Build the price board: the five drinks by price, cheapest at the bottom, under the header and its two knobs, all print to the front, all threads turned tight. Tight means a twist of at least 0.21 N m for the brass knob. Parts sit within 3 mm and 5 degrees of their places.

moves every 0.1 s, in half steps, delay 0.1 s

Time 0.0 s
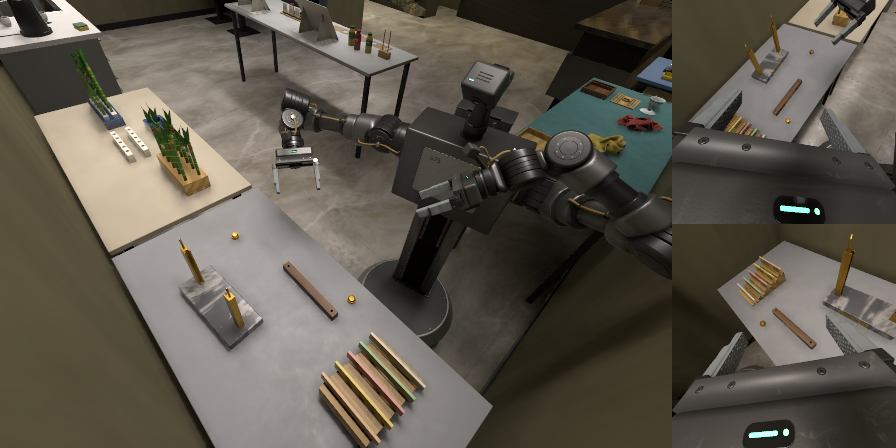C547 R478661427516552416402503483110e468660536 L553627383418557507531533589110e651599334

hold
R501508492497502497500
R500520479495508491500
R502540459492512481500
R504556436486518475500
R508556433486516475500
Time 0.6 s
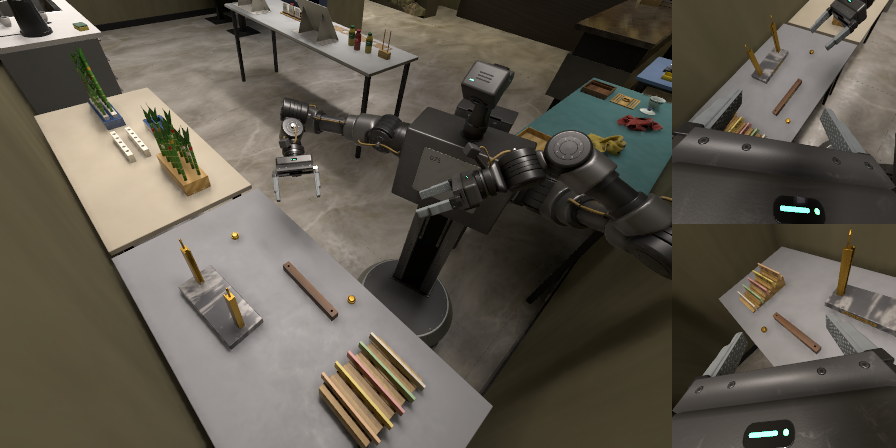C547 R478666421516547413401512488110e469662536 L553627383418557507531533589110e651599334

R513538447489512481500
R516524457493506485500e489470491
R517520462494504487500e486454493
R516520463495504488500e483450483
R516518466495504491500e485484476
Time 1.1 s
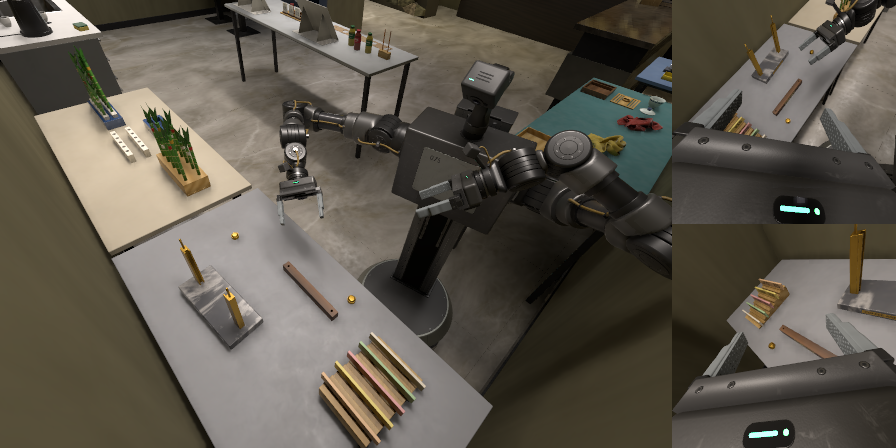C547 R482675408515538409404527495110e467658534 L553627383418557507531533589110e651599334

R518512469496504493500e488526471
R523510468496502493500e490560461
R525510468496500493500e492564460
R523512468496500493500e495562457
R526510465498500491500
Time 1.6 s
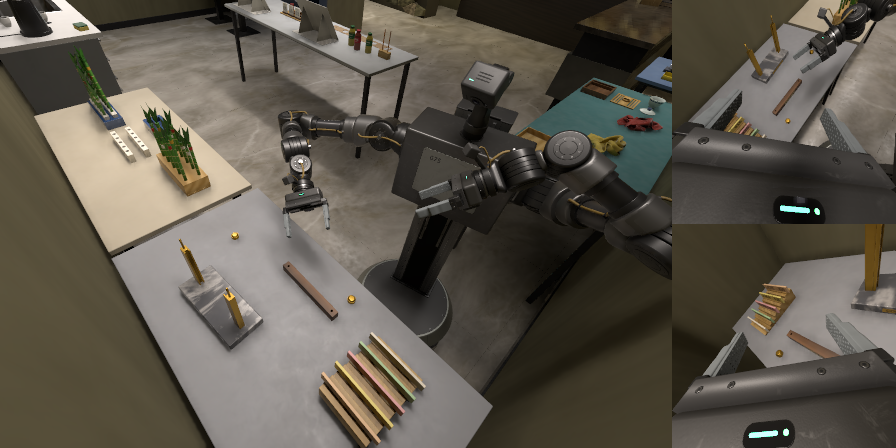C547 R487679400516534407406533496110e464665526 L553627383418557507531533589110e651599334

R544514447498500488500
R565516429497498487500
R580514422497496487500
R587510424498494488500
R592506430501492492500
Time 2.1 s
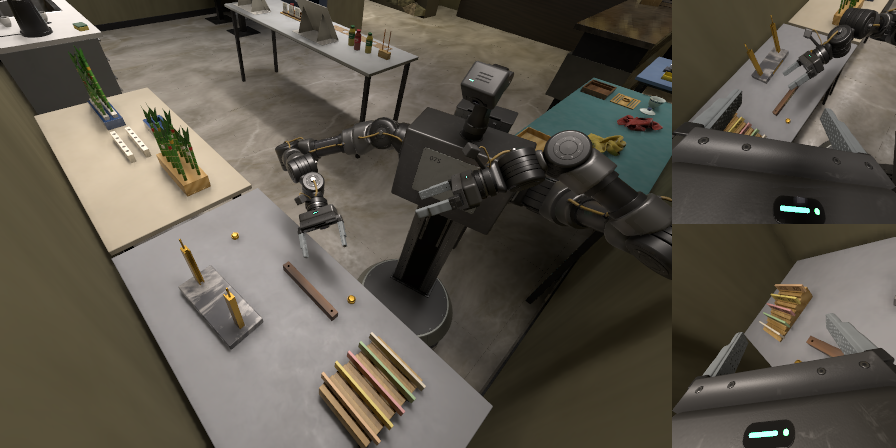C547 R502682385521530407410543493110e464684505 L553627382418557507531533589110e651599334

R595504435502492493477
R597504441502490496500
R601504446502490499460
R603504452504490502460
R607506456504490505460
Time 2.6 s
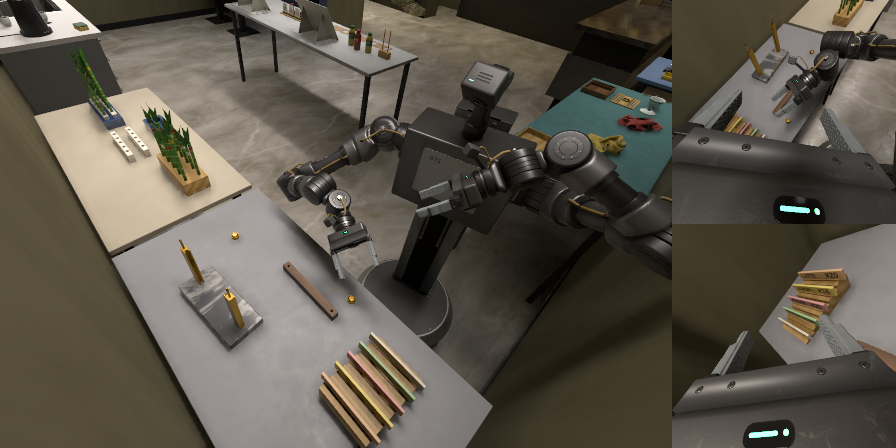C547 R527683369530530409412546487087e469695474 L553627382418557507531533589110e651599334

R608510464505488509460
R608516469506488513460
R607524475507490520500
R603536479508490528500
R584550481507492536500e550460398
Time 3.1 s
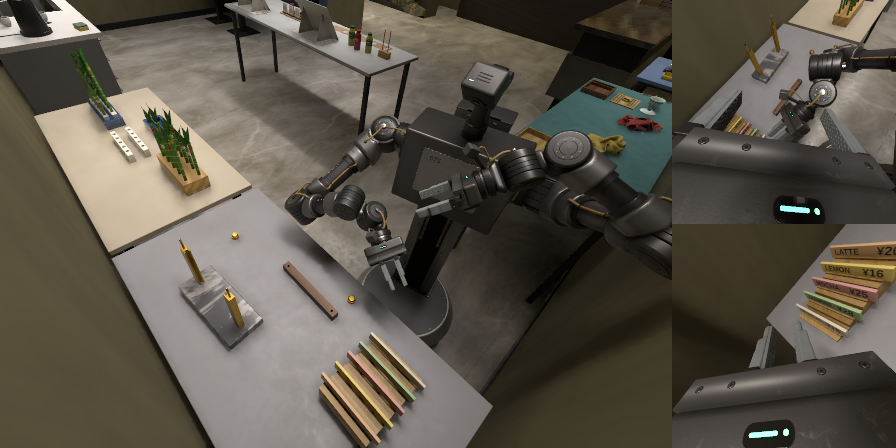C547 R554688361534538414409536480025e480694444 L553627382418557507531533589110e651599334

R557558483508496540500e536440409
R517558486506502542500e517430430
R486550486504506536500e505432454
R471536488502508527500e500448472
R475522492503506519500e499462480
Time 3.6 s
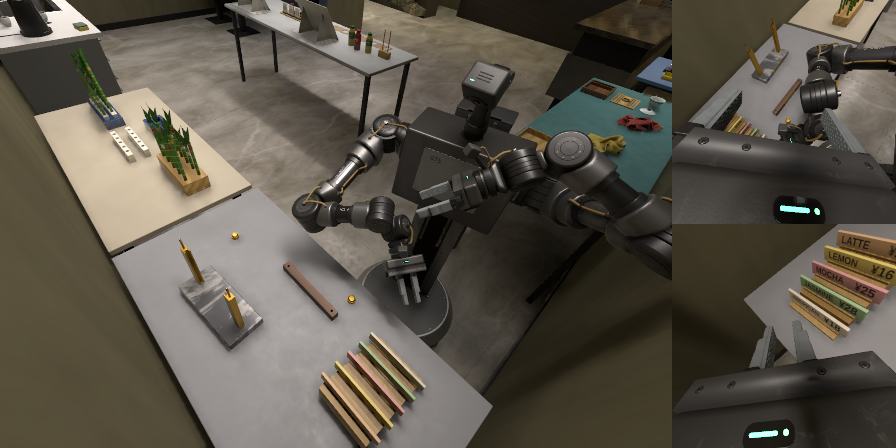C547 R562701357519551416402506481025e488681424 L553627382418557507531533589110e651599334

R485510494e499478490
Re497492497
R498502501
hold
hold
